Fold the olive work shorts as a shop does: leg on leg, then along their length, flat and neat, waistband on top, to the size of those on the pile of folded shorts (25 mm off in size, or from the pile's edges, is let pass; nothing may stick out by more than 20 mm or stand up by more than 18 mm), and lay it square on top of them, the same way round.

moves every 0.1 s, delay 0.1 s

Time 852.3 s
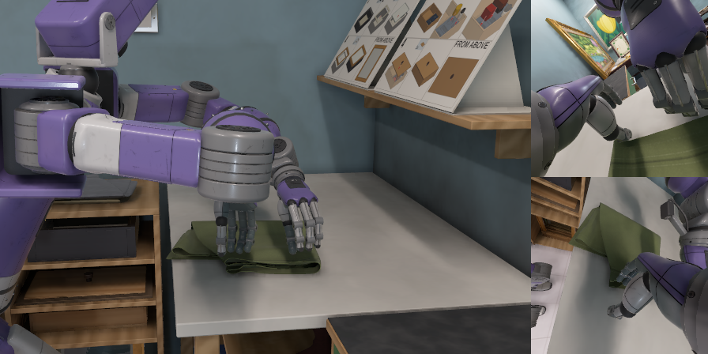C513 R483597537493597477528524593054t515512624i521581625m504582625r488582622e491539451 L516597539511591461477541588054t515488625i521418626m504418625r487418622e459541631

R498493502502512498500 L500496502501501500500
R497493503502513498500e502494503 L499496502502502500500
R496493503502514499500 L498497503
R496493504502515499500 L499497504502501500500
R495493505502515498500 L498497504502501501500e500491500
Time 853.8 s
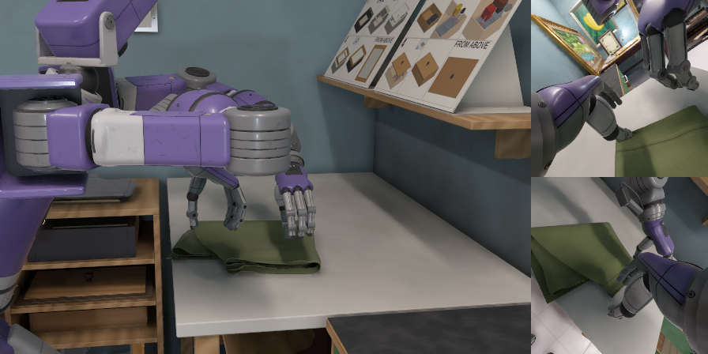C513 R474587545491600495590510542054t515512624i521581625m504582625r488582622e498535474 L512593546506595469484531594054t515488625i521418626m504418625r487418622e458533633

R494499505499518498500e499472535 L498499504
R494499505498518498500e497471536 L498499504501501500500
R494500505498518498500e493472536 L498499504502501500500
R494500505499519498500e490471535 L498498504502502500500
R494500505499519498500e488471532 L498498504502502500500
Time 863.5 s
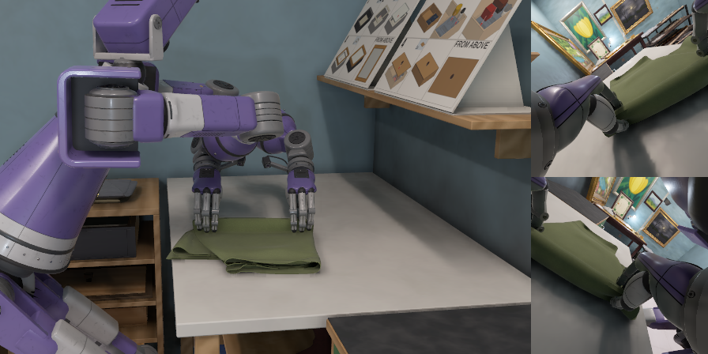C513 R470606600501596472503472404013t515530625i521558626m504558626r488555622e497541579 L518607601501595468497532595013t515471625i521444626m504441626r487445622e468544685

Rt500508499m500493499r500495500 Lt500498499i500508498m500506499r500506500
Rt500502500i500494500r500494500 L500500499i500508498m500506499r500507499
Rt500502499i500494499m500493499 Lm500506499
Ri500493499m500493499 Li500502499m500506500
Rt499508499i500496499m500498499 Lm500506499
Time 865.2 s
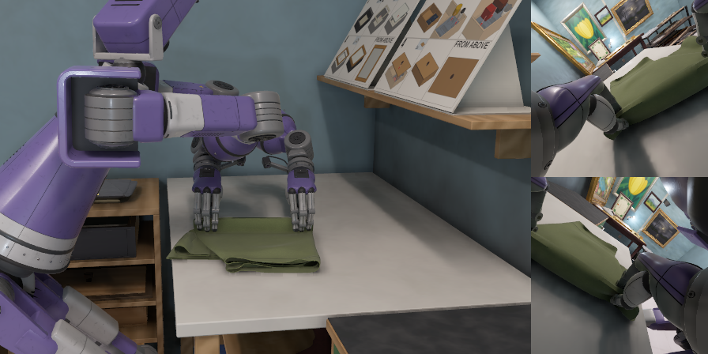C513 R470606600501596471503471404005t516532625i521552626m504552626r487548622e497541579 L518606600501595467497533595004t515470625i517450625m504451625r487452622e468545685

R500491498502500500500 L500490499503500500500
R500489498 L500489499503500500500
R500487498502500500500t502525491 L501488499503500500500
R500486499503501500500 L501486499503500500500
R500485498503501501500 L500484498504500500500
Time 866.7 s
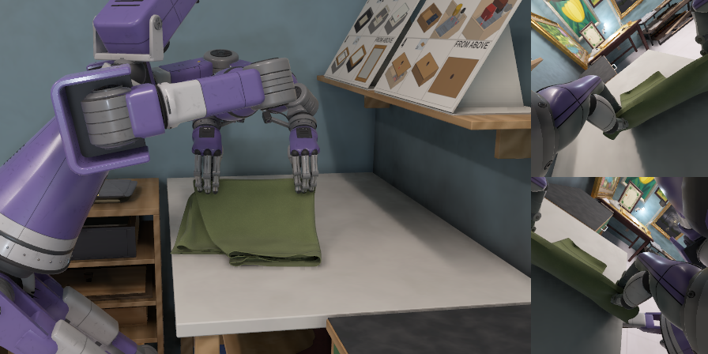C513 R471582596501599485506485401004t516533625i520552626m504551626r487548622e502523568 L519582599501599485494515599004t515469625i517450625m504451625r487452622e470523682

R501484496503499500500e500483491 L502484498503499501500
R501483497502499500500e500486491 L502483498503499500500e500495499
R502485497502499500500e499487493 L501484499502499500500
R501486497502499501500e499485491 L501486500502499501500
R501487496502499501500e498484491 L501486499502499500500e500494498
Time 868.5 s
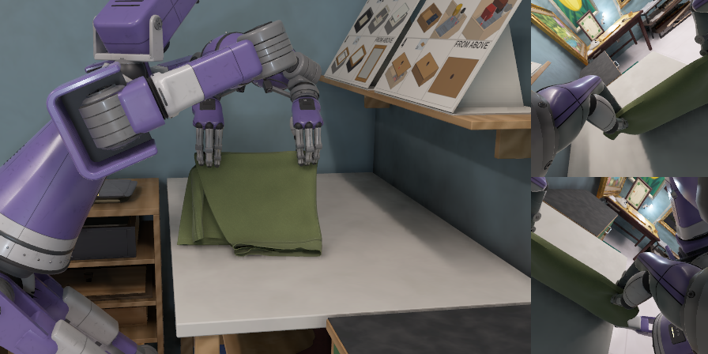C513 R472567593501600493510493401004t516533625i520552626m504551626r487548622e500507560 L520567597501600493491507599004t515469625i517450625m504451624r487452622e471519680

R501489499500497500500e494485497 L503488503500497500500
R501488500500497500500e493485498 L503488503500497500500
R502487500500497500500e493484496 L503487504500496500500
R502487499500497500500e493485495 L504487505500496500500
R502486499500496500500e492483495 L504486505500496500500
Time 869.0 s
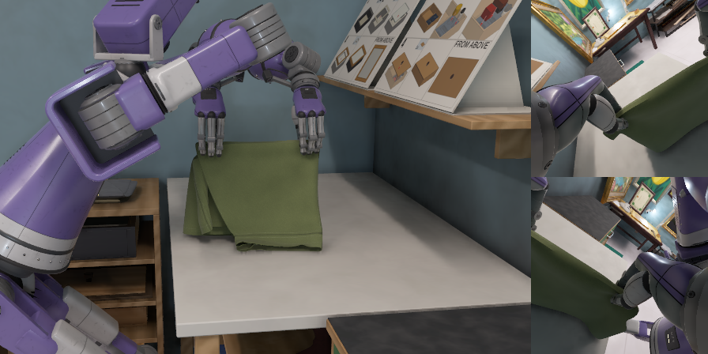C513 R473561593501600493515493401004t516533625i520552626m504551626r487548622e497500558 L521561599501600493485507599004t515469625i517450625m504451625r487452622e470516680

R503485500500496500500e493486495 L504485505500496500500
R504485500500496500500e496491495 L504485507500496500500
R504486499500496500500e495490494 L504486507500496500500
R505485499500495500500e492486494 L505485508500496500500
R506485500500495500500e490484493 L504485508501495500500
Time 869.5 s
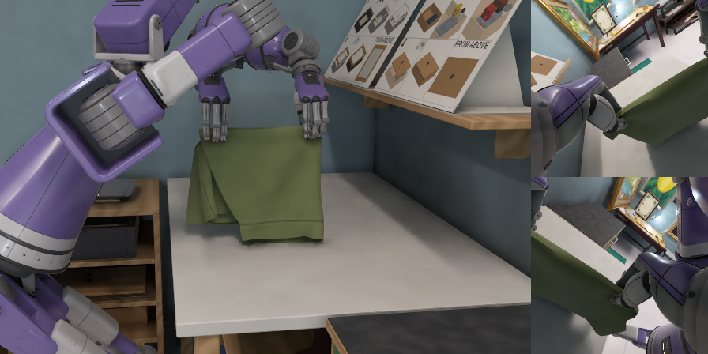C513 R476553592502600493523493403004t516533625i520552626m504551626r487548622e494493555 L523553602501600493478507597004t515469625i517450625m504451625r487452622e467512681

R506486500500495500500e489483493 L504486509500495500500
R507487500500495500500e489484493 L505486510500495500500
R508487500500495500500e490486493 L504487511500495500500
R508488500500495500500e491488494 L503489510500494500500
R509489500500492500500e492489494 L504490511500492499500
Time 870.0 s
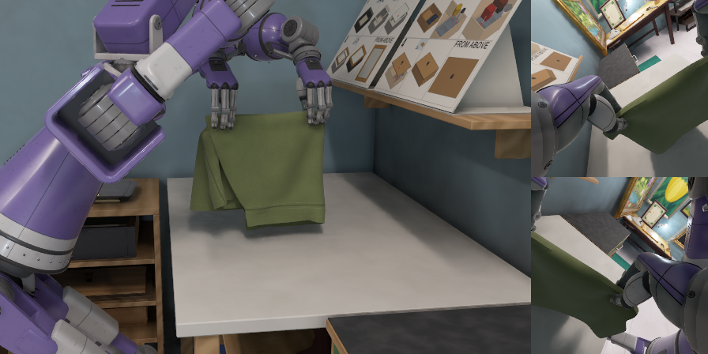C513 R480546592502600493532493405004t516533625i520552626m504551626r487548622e489485552 L525546607502600493469507595004t515469625i517450625m504451625r487452622e465509682

R510490500499489499500e492490493 L504490512500489499500
R512490500499487499500e493492493 L503490515500487500500
R514490501499486499500e495493491 L503490516499486500500
R516490501499486499500e497495490 L504490517499486499500
R517491501500486499500e500497489 L503491518499486499500
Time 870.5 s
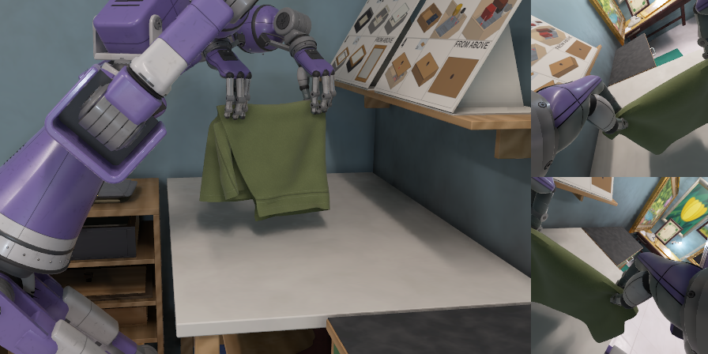C513 R486540593504600492552491415003t517533625i520552626m504551626r487548622e485480548 L527541615504600493448509585003t515469625i517450625m504451625r487452622e459505685

R519491501500486499500e502499488 L503491520499486499500
R519492501499486499500 L503491520500486499500
R519493501499487499500 L503493521500486499500
R520493501500486499500 L502493521499486499500
R519495501500486499500 L501495520499486500500
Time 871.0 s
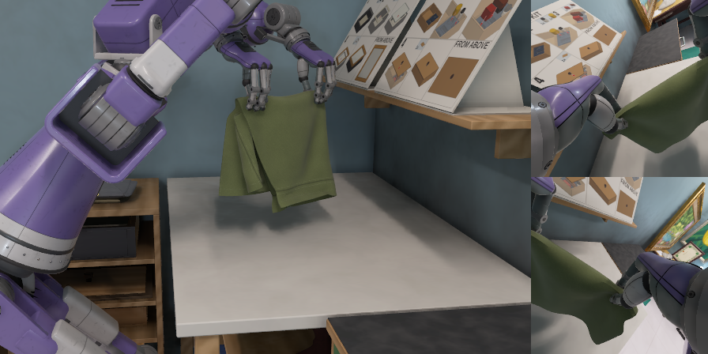C513 R497536593507599493572490431003t518533625i520552626m504551626r487548622e487480542 L529536626508599493428511568003t514469625i517450625m504451625r487452622e450502690

R519496501499486498500 L501496520500486500500
R517497502499486498500 L501497519500486499500
R516498502500486499500 L500498519500486499500
R515500503500486499500 L498499518500486499500
R515500504500486499500 L498499517500486499500
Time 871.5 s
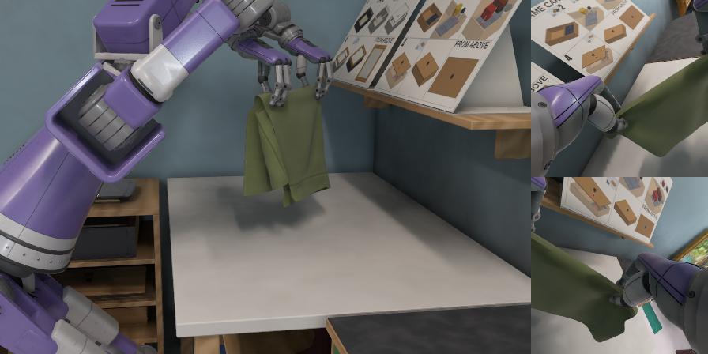C513 R507535594511599494588488453003t518534625i520552626m504551626r487548622e490483536 L530535637511599494412512547003t514469625i517450625m504451625r487452622e443500693

R515500505500486499500 L497500518500486499500
R514500506500486499500 L496500518501486499500
R513500508500486499500 L495500518501486499500
R513500510500487499500 L494500517500487500500
R512500511500488500500 L494500517500487500500
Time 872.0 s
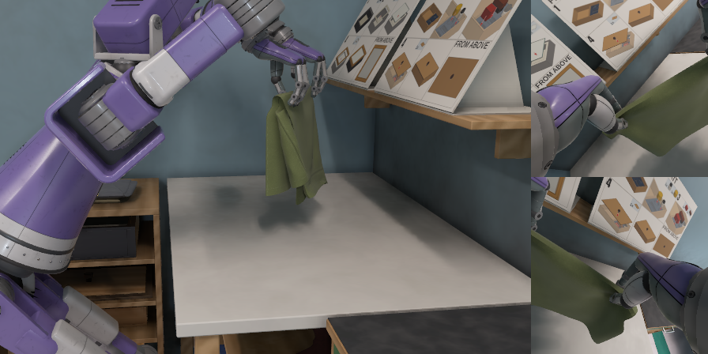C513 R515535599514599497597486478003t519534625i520553626m504551626r487548622e493487531 L528535646514599497404514522003t514469625i517451625m504451625r487452622e436498695

R513500512500488500500 L493500517501487499500
R512500513501487499500 L492500516501487499500
R511500514501488499500 L492499516500488500500
R512499514500488499500 L492499515500488500500
R511500515500488499500e509514501 L491500514501488500500
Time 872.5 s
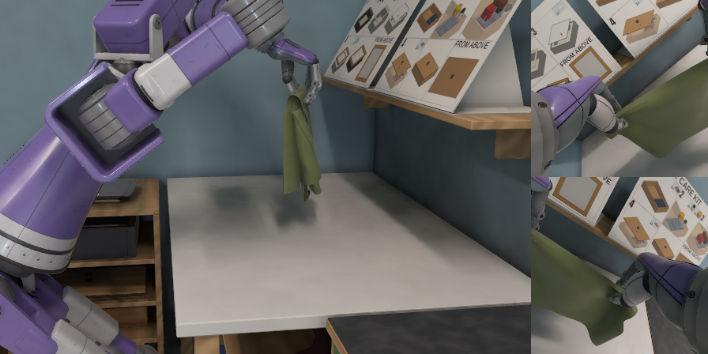C513 R522535606515599500599485502003t519534625i520553626m504551626r487548622e496491530 L524535654515599500401515499003t514469625i517451625m504451625r487452622e430498696

R510500515501489500500e512519502 L491500513501489500500
R510500515501490500500 L491500512500489500500
R509500515501490499500 L491499511500490499500
R508500515500490499500 L491500511500490499500e494503503
R508500515500491500500 L491500511500490500500e495504503
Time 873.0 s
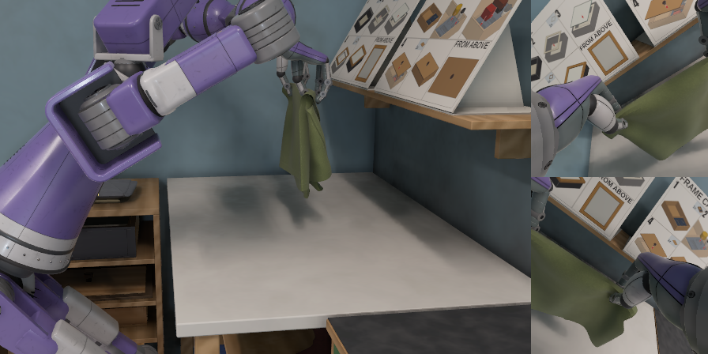C513 R528535614516599504596484522003t519534625i520553626m504551626r487548622e500497531 L519535661516599504404517478003t514469625i517451625m504451625r487452622e425498697

R508500515501491500500 L492500510501491500500
R507500514501492500500 L492499509501492500500
R506500513501492499500 L492499508500492500500
R505500512500493499500 L492500507500493500500
R505500510500494500500 L493500507500494500500
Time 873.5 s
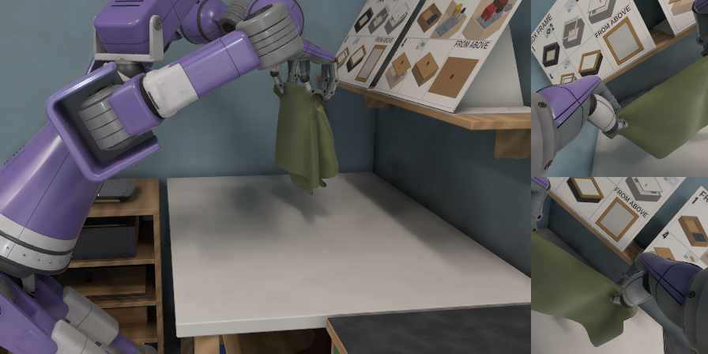C513 R532535622516598506591483537003t519534625i520553626m504551626r487548622e501500534 L514535667516598507409517463003t514469625i517451625m504451625r487452622e423499698

R503500506
hold
hold
R500499499 L499500500
hold
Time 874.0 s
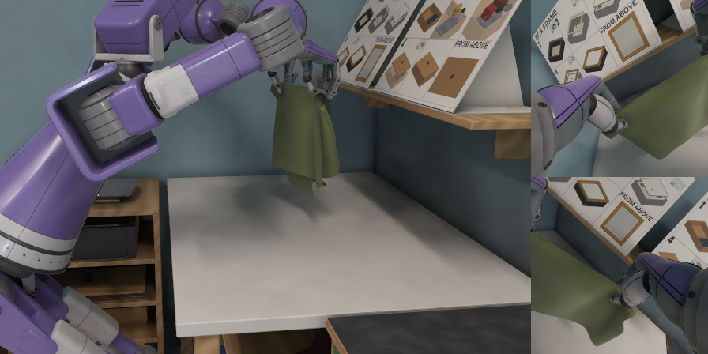C513 R533535624516599507590483540003t519534625i520553626m504551626r487548622e502501535 L513535668516598507410517460003t514469625i517451625m504451625r487452622e422500699

hold
hold
hold
hold
hold
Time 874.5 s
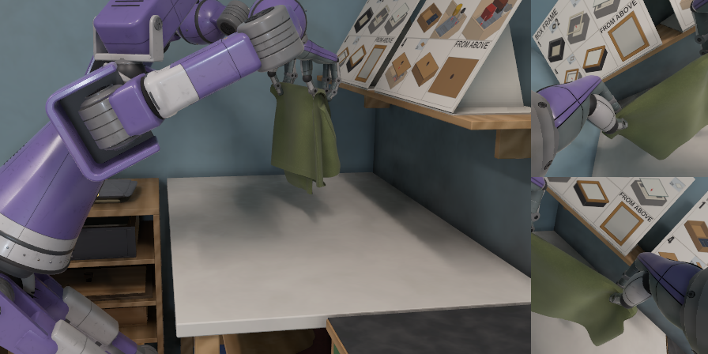C513 R533535624516599507590483540003t519534625i520553626m504551626r487548622e502501535 L513535668516598507410517460003t514469625i517451625m504451625r487452622e421500699

hold
hold
hold
hold
hold
hold
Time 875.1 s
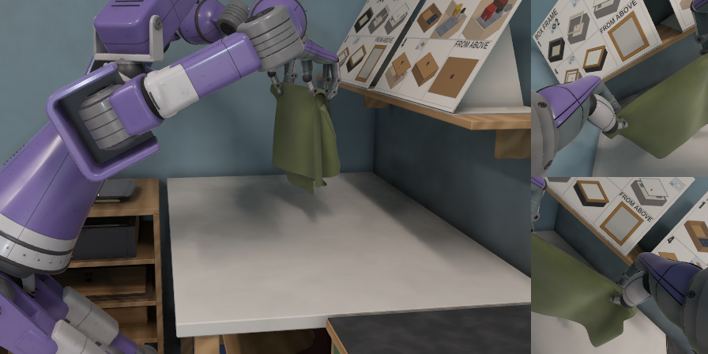C513 R533535624516599507590483540003t519534625i520553626m504551626r487548622e502501535 L513535668516598507410517460003t514469625i517451625m504451625r487452622e422500699

hold
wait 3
B499499505
B498498512
B496497520
B495495527
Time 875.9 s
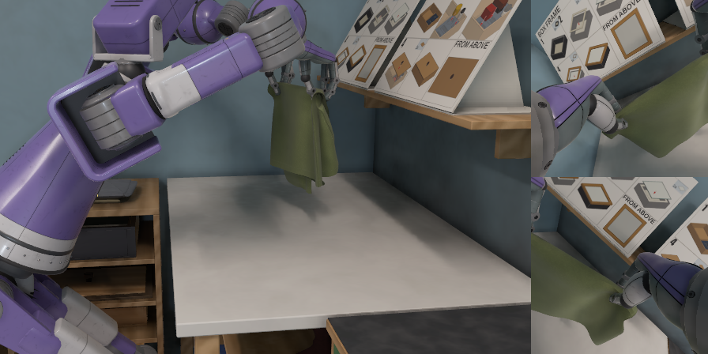C513 R531535627515599507589483543003t519534625i520553626m504551626r487548622e502501536 L510535670516598507411517457003t514469625i517451625m504451625r487452622e419500699

B494494535
B492493542
L500499500 B491492549
B490491556
B489490561
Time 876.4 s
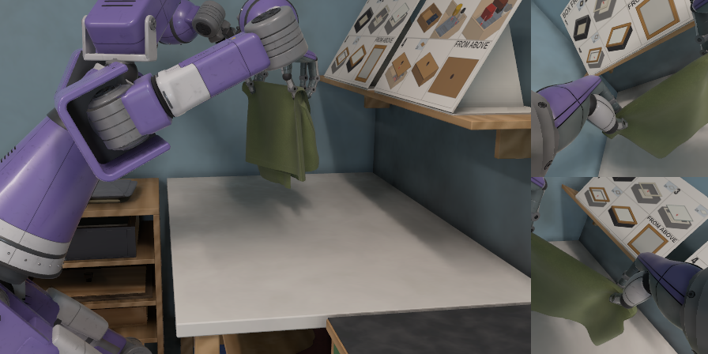C513 R519535642514599510581483556003t519534625i520553626m504551626r487548622e505501547 L492535681514598510419517444003t514469625i517451625m504451625r487452622e399500696

B489489564
B488487571
B487487574
B486487578
B486486579
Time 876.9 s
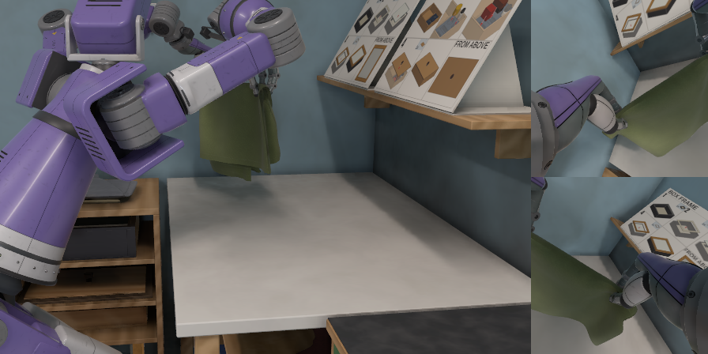C513 R494535662511599513564483575003t520534625i520553626m504551626r487548622e505501566 L457535693511598513436517425003t514469625i517451625m504451625r487452622e365500683

B486485582
B486486582
B486486584
B486486583
B486486579
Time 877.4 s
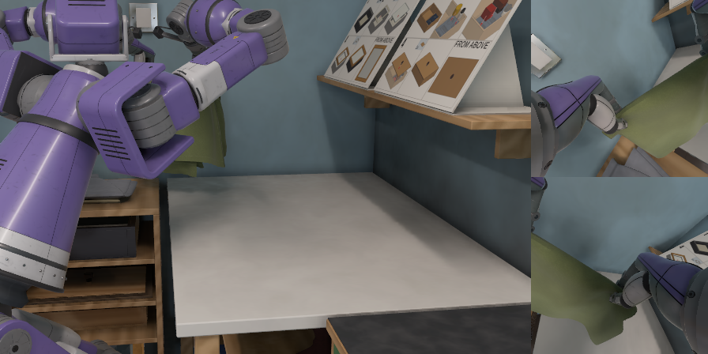C513 R458535677507599516537483591003t520534625i520553626m504551626r487548622e498501589 L414535695507598516463517409003t514469625i517451625m504451625r487452622e329500657

B486486578
B487487574
B488488571
B489489567
B489489563
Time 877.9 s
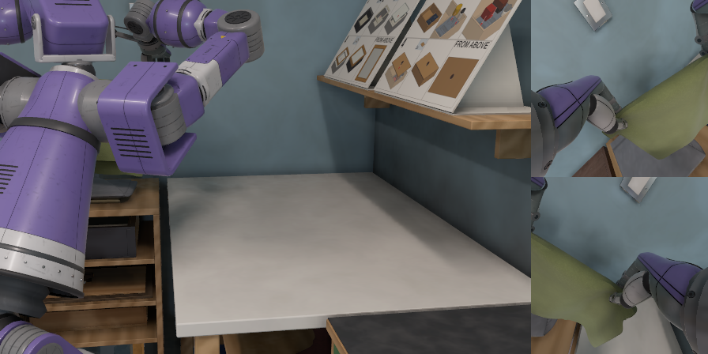C513 R423535680502599517510483598003t520534625i520553626m504551626r487548622e486501607 L376535684502598517490517402003t514469625i517451625m504451625r487452622e305500624

B490490557
B491492551
B492493545
B493494538
B495495530
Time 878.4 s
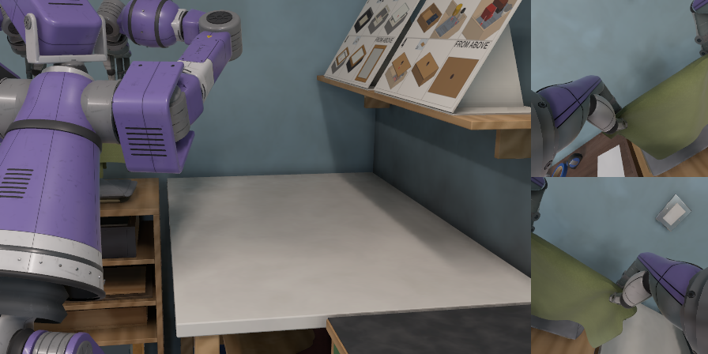C513 R399535676498599517490483598003t520534625i520553626m504551626r487548622e475501618 L352535671499598517510517402003t514469625i517451625m504451625r487452622e294500596

B496496523
B497497514
B498499507
hold
hold
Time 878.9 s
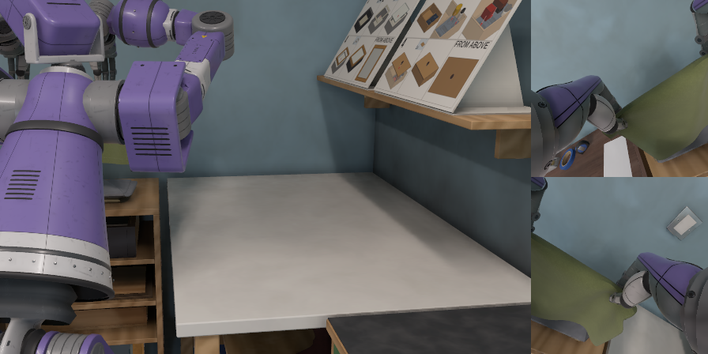C513 R392535674497599517484483597003t520534625i520553626m504551626r487548622e470501621 L345535666497598517516517403003t514469625i517451625m504451625r487452622e291500585

hold
hold
hold
hold
hold
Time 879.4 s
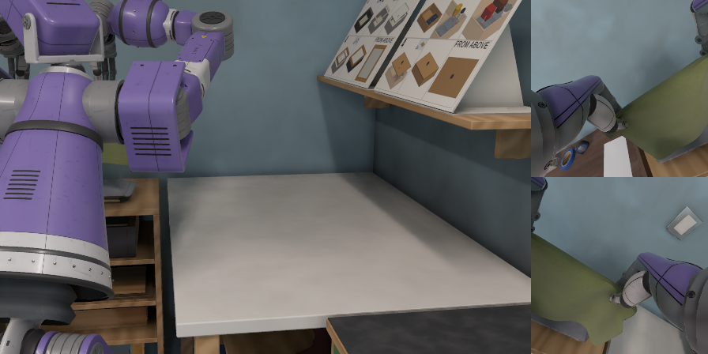C513 R392535674497599517484483597003t520534625i520553626m504551626r487548622e470501621 L345535666497598517516517403003t514469625i517451625m504451625r487452622e291500585

hold
hold
hold
hold
hold
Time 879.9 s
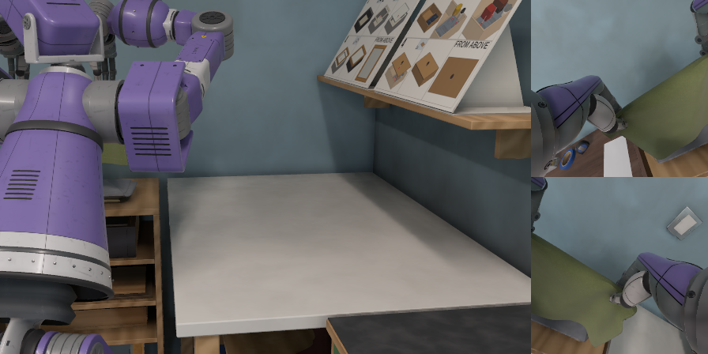C513 R392535674497599517484483597003t520534625i520553626m504551626r487548622e470501621 L345535666497598517516517403003t514469625i517451625m504451625r487452622e291500585

hold
R499499504501500500500 L499499504501500500500
R498499509502499500500 L498499509502500501500
R498500512502499501500 L497500511502500501500
R498500513503499501500 L497500512503500500500
R497499514503499501500 L497499514503500500500
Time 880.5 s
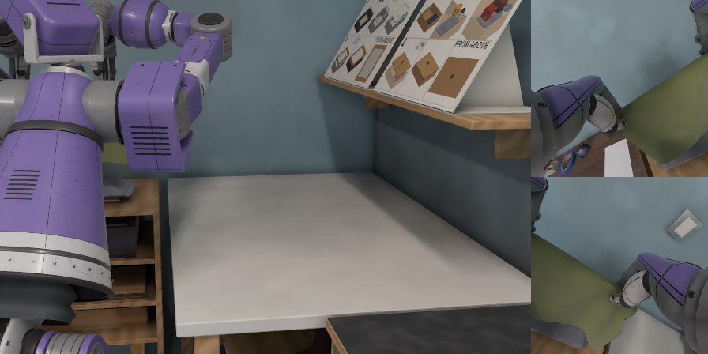C513 R391535678496598519483480597003t520534625i520553626m504551626r487548622e469502622 L344535670497598520516520403003t514469625i517451625m504451625r487452622e292499586

R497499515503498501500 L496499515503500501500
R497499516504498501500 L496499516504500501500
R497499516504498501500 L496499516504499501500
R496499517504499501500 L496499517504499501500
R496499518505499501500 L496499518505500500500
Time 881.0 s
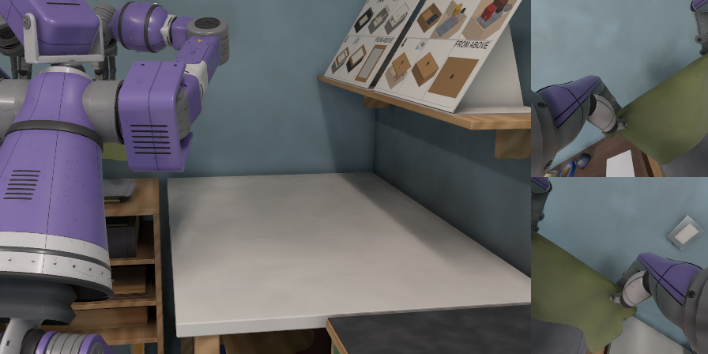C513 R389534687494597525481474595003t520534625i520553626m504551626r487548622e467504623 L342534679495596526516526405003t514469625i517451625m504451625r487452622e294499589

R497500519505498501500 L496500519505500500500
R497500520504498501500 L495500519505500501500
R497499520505498501500 L496500519505500501500
R496500520505498501500 L496500520505500501500
R497500519505498501500 L496499520504500501500
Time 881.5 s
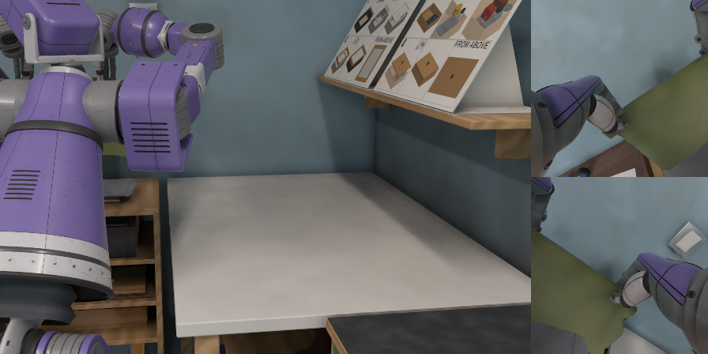C513 R387534698492594533478466591002t520534625i520553626m504551626r487548622e464508625 L340534690494594534515535407003t514469625i517451625m504451625r487452622e295499593

R497500519505498501500 L496500520504500500500
R497500519504498501500 L496500519505500500500
R497500519504498502500 L496500518505500501500
R497500519504498502500 L496501519504500501500
R497501519504498501500 L496501518504499500500
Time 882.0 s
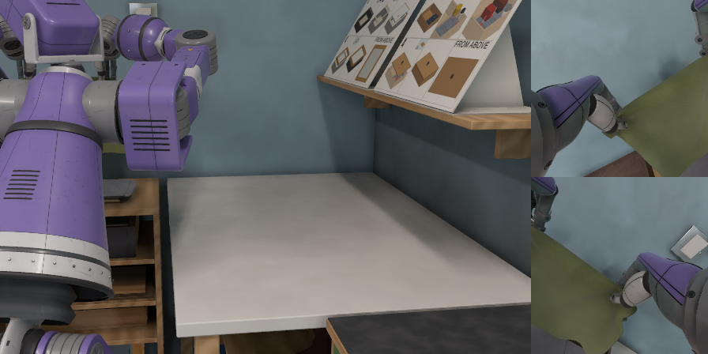C513 R385534709489591540475459588002t520534625i520553626m504551626r487548622e460511627 L338534701493591541514541410003t514469625i517451625m504451625r487452622e298499598

R497502518504498501500 L497501518504500500500
R498501517504499501500 L497501517504500501500
R498501516503499501500 L497502516504500501500
R498502515503498502500 L497501515504500500500
R498501515504498502500 L497502514503500500500
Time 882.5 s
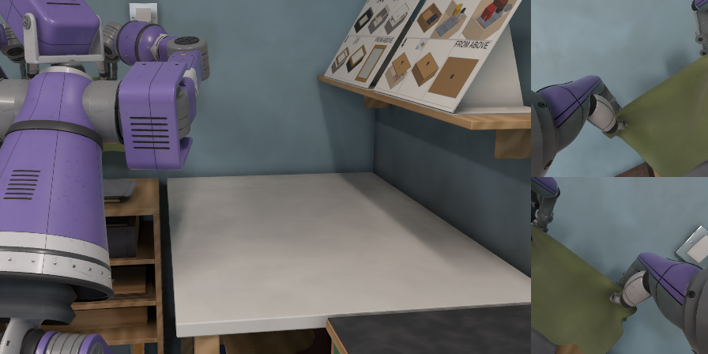C513 R383536718486588545473453584002t520534625i520553626m504551626r487548622e455515628 L336536711492588547514547413003t514469625i517451625m504451625r487452622e301500603

R498501514 L498501514503500500500
R498502512503499501500 L498502513503500501500
R499501511503499501500 L498501511503500501500
R499501510503499501500 L498502509503500500500
R499501508 L498500508
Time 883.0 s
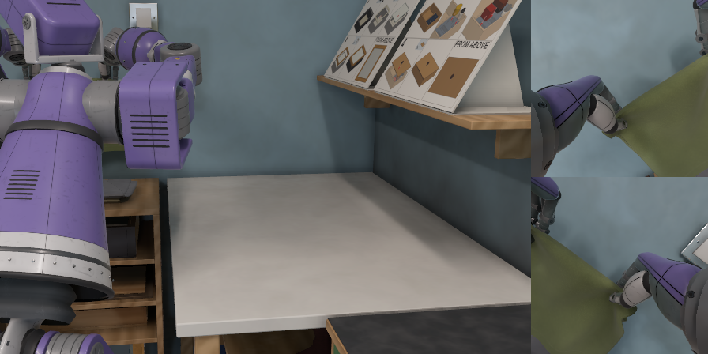C513 R382536726483586549472448581002t520534625i520553626m504551626r487548622e451518629 L335536718491586551513552416003t514469625i517451625m504451625r487452622e304502607

R500500505501499500500 L499501505
R500499502
hold
hold
hold
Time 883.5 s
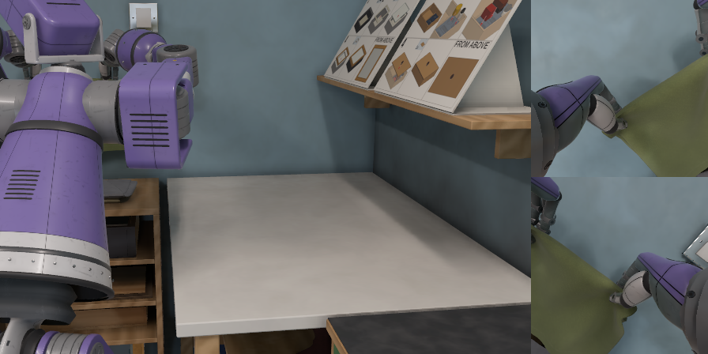C513 R382537728482585550472447580002t520534625i520553626m504551626r487548622e449519630 L335537720491585552514553416003t514469625i517451625m504451625r487452622e305503608

hold
hold
hold
hold
hold
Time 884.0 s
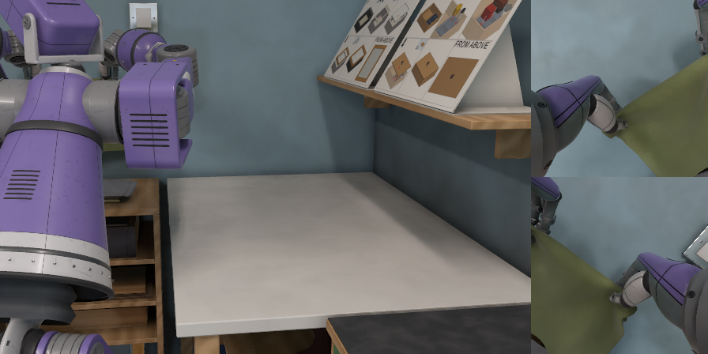C513 R382537728482585550472447580002t520534625i520553626m504551626r487548622e449519630 L335537720491585552514553416003t514469625i517451625m504451625r487452622e305503608

hold
hold
hold
hold
hold
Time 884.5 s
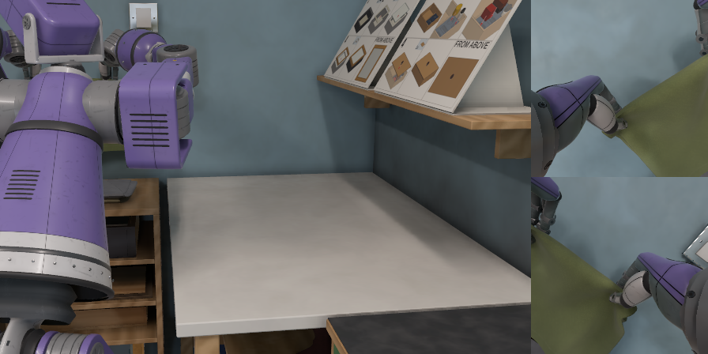C513 R382537728482585550472447580002t520534625i520553626m504551626r487548622e449519630 L335537720491585552514553416003t514469625i517451625m504451625r487452622e305503608

hold
hold
hold
hold
hold
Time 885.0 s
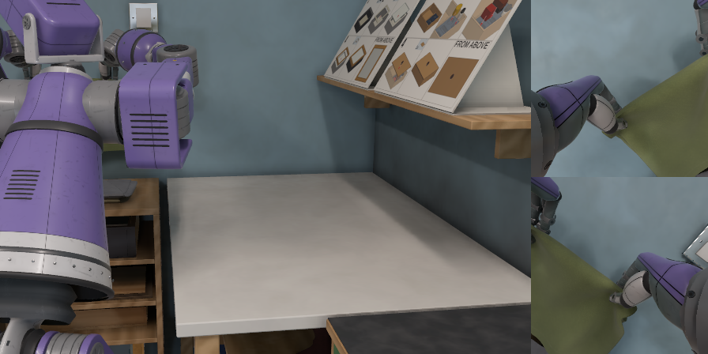C513 R382537728482585550472447580002t520534625i520553626m504551626r487548622e449519630 L335537720491585552514553416003t514469625i517451625m504451625r487452622e305503608

hold
hold
hold
hold
hold
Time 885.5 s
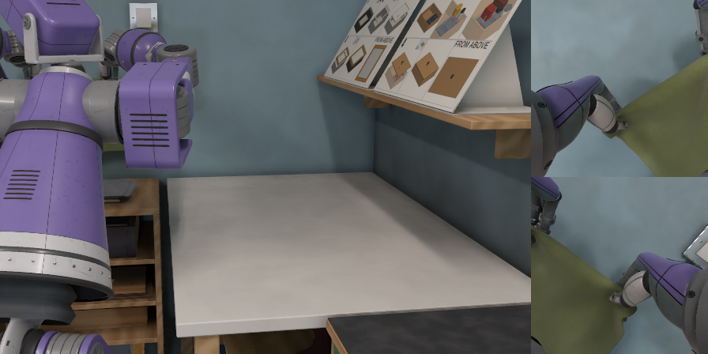C513 R382537728482585550472447580002t520534625i520553626m504551626r487548622e449519630 L335537720491585552514553416003t514469625i517451625m504451625r487452622e305503608

hold
hold
hold
R500502500 L500502500
R500505499 L500504500
R500507499 L500506499
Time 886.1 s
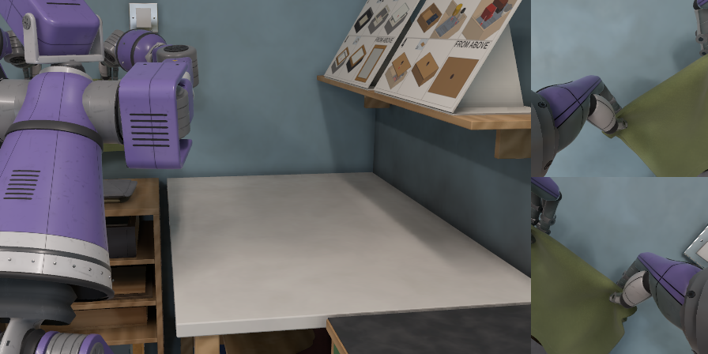C513 R382537728482585550472447580002t520534625i520553626m504551626r487548622e449520630 L335537720491585552514553416003t514469625i517451625m504451625r487452622e305503608

R501507500 L500507499
R501508499 L500509499
R500509499 L500510499
R501510499 L500510499
R501511499 L500511498
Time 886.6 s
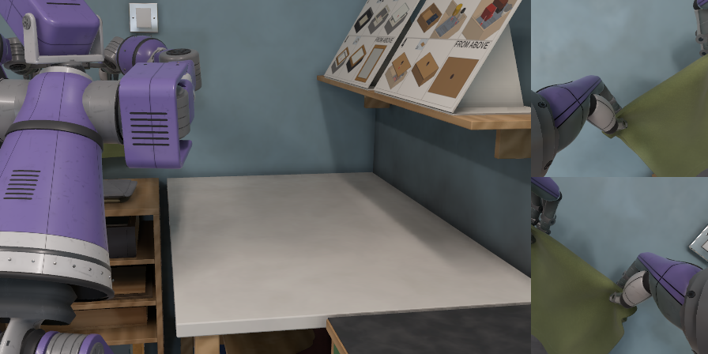C513 R382542727482585550472447580002t520535625i520553626m504551626r487548622e450522630 L335542719491585552514553416003t514469625i517451625m504451625r487452622e304505609

R501512498 L500513498
R500513498 L500513498
R500514497 L500514497
R501515497 L500515497
R501515496 L500515496
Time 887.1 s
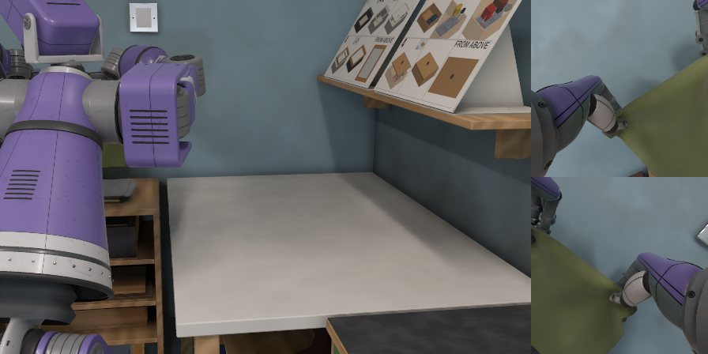C513 R382550726482585550472447580002t520535625i520553626m504551626r487548622e452525631 L335550718491585552514553416003t514469625i517451625m504451625r487452622e303508609

R501514496 L501514496
R501513495 L501513495
R501512494 L501512494
R502511492 L501511492
R502510490 L501510490
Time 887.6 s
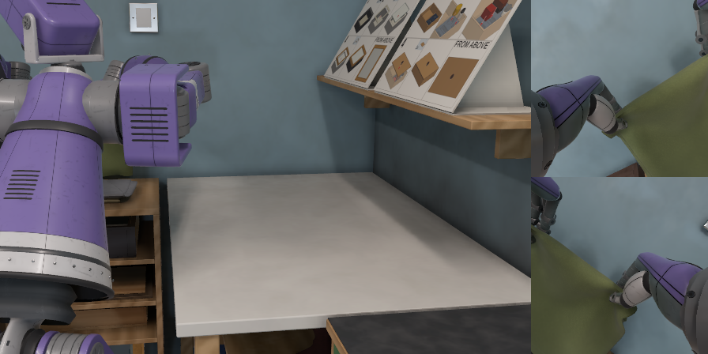C513 R383557723482585550472447580002t520535625i520553626m504551626r487548622e456529631 L335557715491585552514553416003t514469625i517451625m504451625r487452622e301511609

R502508489 L502508489
R502506489 L502506488
R502504489500501500500 L502504489
R503503489 L501504489
R502502489 L501503489
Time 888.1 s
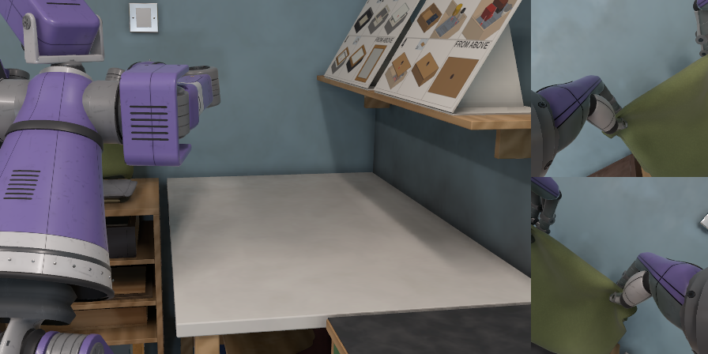C513 R384561717483585550473447580002t520535625i520553626m504551626r487548622e461531631 L337561709491585552514553416003t514469625i517451625m504451625r487452622e298513607

R502502489 L502502489
R502502490 L502502490
R502502490500501500500 L501502490
R502501492 L501501492
R501500493 L501500493
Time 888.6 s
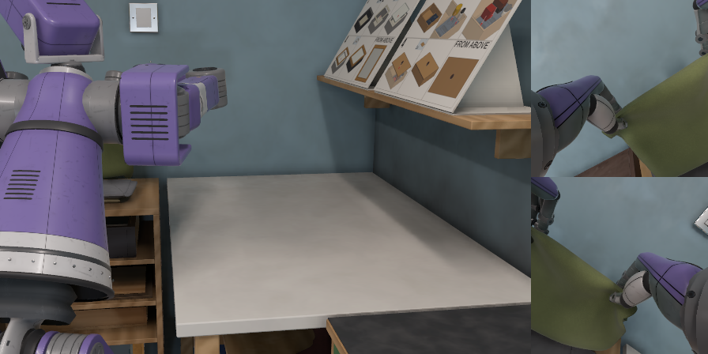C513 R385562712483585550473447580002t520535625i520553626m504551626r487548622e465532630 L337562704491585552514553416003t514469625i517451625m504451625r487452622e295514604

R501500496
L500500498
hold
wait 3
R501502497 L500502497
R501505494 L501505495
